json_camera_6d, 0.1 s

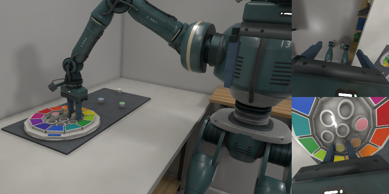R -292 73 946, -7 94 33, -82 -24 51, 34. L 191 -16 357, -7 94 32, -85 -23 48, 110. Base. Camera 1215, 7 -94 -32
{"right": {"position": [-0.292, 0.073, 0.946], "rotation": [-0.564, 0.234, -0.792, -0.823, -0.242, 0.514], "gripper": 0.034}, "left": {"position": [0.191, -0.016, 0.357], "rotation": [-0.523, 0.243, -0.817, -0.850, -0.226, 0.476], "gripper": 0.110}, "base": [0.000, 0.000, 0.000]}

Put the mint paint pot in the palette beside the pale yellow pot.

{"right": {"position": [-0.291, 0.072, 0.945], "rotation": [-0.563, 0.233, -0.793, -0.823, -0.241, 0.514], "gripper": 0.042}, "left": {"position": [0.192, -0.015, 0.357], "rotation": [-0.522, 0.243, -0.817, -0.850, -0.226, 0.476], "gripper": 0.110}, "base": [0.000, 0.000, 0.000]}
